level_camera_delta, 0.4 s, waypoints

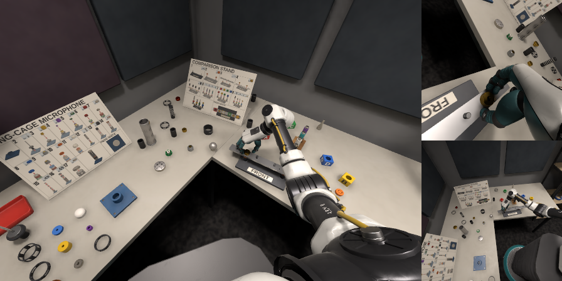R 173 649 513, 1 100 1, -100 1 5, 36, tips 15 21 124, 24 72 125, 6 72 125, -10 41 66, -21 39 60. Base. Head -18 48. Camera 736, 0 75 67, 100 0 0

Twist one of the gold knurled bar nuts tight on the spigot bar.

R498504499499449501501t500500500i500501500m500500500r500500499l500500500 B500500500
